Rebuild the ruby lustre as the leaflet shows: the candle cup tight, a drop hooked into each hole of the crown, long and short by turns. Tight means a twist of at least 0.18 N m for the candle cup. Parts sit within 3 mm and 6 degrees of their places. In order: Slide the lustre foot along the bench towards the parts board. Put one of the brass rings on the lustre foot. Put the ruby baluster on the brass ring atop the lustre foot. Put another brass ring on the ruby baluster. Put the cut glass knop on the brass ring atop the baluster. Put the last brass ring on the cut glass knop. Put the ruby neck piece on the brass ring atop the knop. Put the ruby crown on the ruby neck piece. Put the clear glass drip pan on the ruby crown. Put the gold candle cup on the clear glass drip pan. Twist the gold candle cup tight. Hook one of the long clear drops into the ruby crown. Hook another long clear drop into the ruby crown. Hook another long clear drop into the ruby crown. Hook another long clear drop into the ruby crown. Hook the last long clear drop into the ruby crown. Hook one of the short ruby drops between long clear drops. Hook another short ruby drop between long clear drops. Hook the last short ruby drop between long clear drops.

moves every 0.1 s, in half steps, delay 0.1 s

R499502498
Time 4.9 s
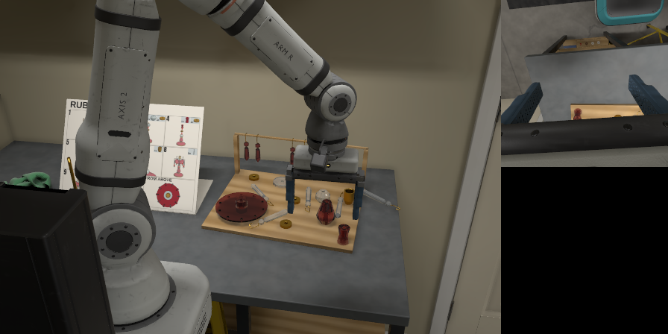C529 R529630443500600500402500521110e460512415

R496498511
R491492533
R481482568500502500500
R472474598502504499500
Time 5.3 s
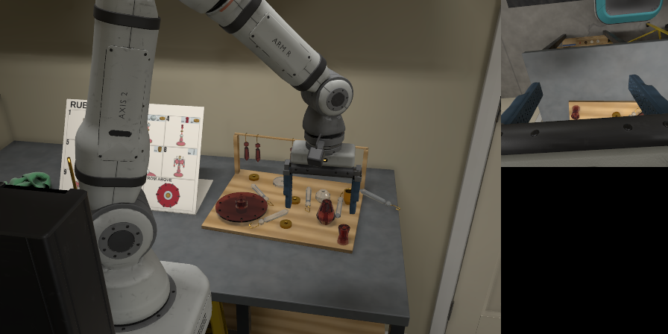C529 R527629450500600499402500521110e459512417

R467468621503504500500
R465466630503506500500
R465466633
R463466634501504502500
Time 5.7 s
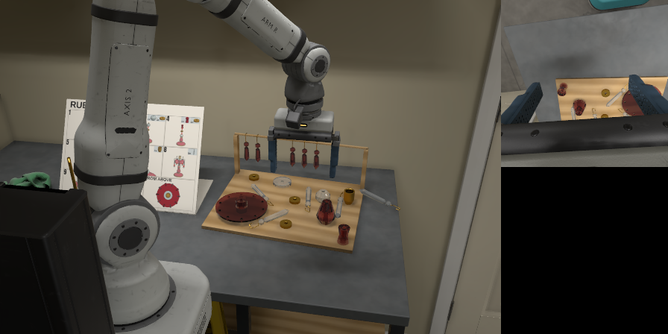C529 R521622473500600499403501524110e458512421

R465466630501504502500
R469468622503506500500
R472474598
R479482569
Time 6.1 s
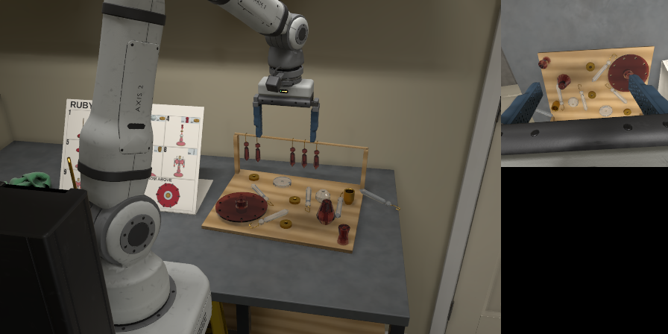C529 R514615501501600499404501528110e460514432

R488490536
R497496513
hold
hold
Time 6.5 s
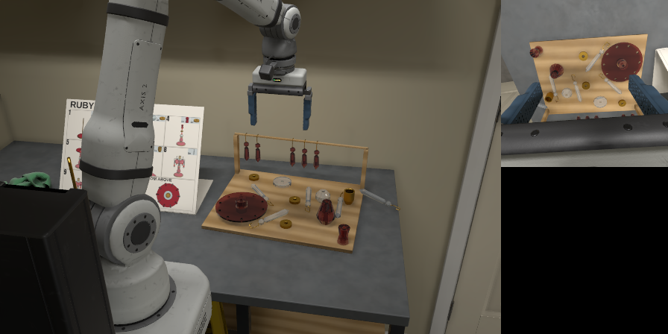C529 R513614506500600500404500528110e460515434

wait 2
R499500496500502500500
R501502494
R501502494
hold
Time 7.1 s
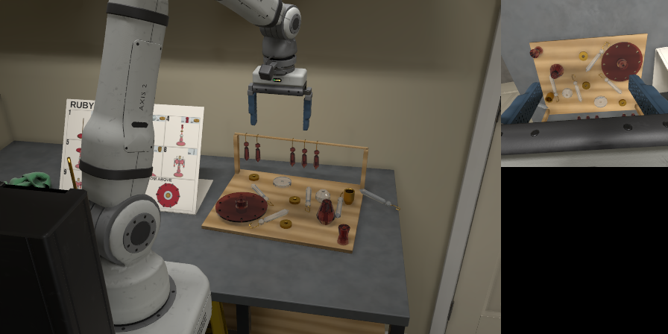C529 R513614506500600500404500529110e460515434

hold
hold
R499508496e516520528
R499520496e516532528
R500534497e516546528
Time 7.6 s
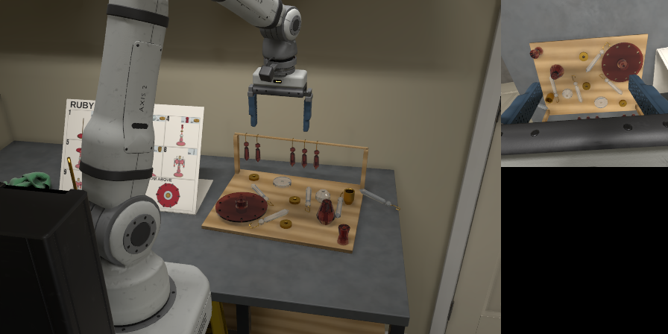C529 R513616506500600500404500529110e460517434

R500544497e517554530
R500556497e518558532
R500554497e518558532
R499550498e517556530
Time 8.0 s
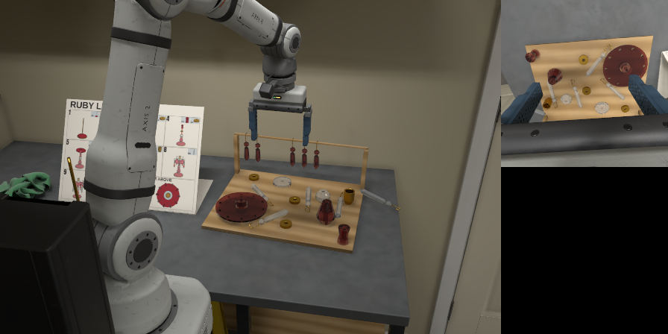C529 R513626506500600500404500528110e460526434

R499542498e516554528
R499542496e516554528
R500544497e515554527
R500544497e516556528
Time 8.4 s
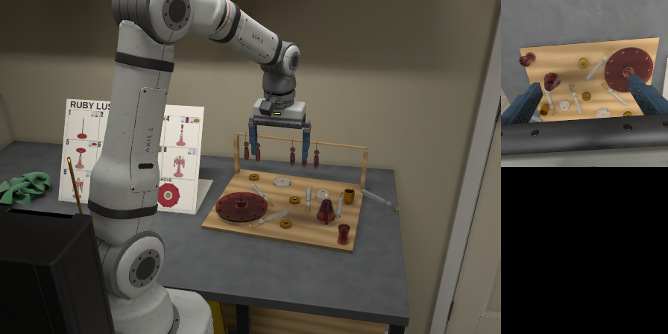C529 R513635506500600500404500529110e460535434

R500546497e516556528
R500544497e515554527
R499542496e515554527
R500542497e515554527
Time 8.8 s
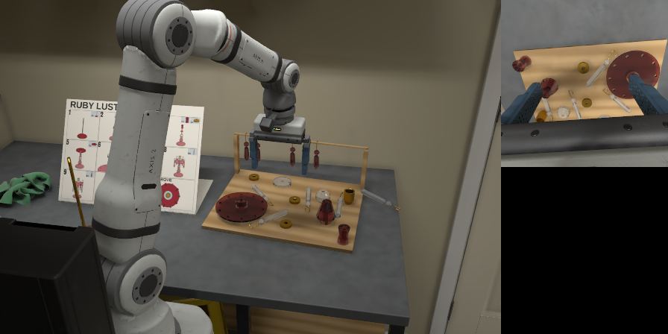C529 R513644506500600500404500529110e461544434

R500542497e515554527
R500540497e513554525
R497530497e512550521
R497516497e512536524
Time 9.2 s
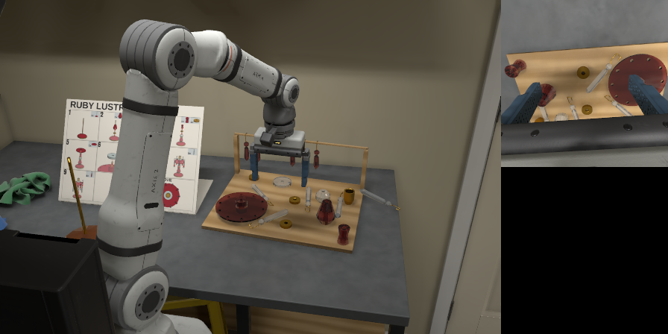C529 R513652506500600500404500528110e460553434

hold
hold
R500502497
hold
R500502497500500500460
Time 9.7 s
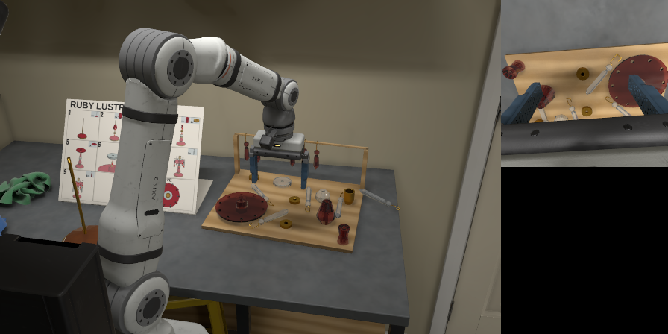C529 R513652506500600500404500528110e460554434

R485504497498500501460
R460508499493500504460
R427512503485500504460
R399514506479502507460
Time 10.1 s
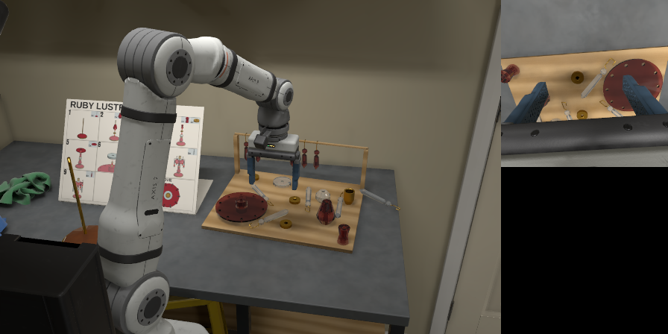C529 R507653506499600496404500529091e459554434

R377518506475502508460
R366518504474504509460
R362520505475504510466
R362520505475504510500
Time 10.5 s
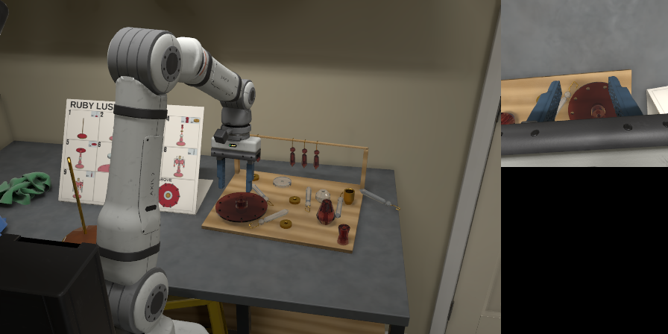C529 R479657508493597477405500531050e453554440

R362518505473502512500
R361518508473502512500
R361518508473504512500
R360518507473504512500
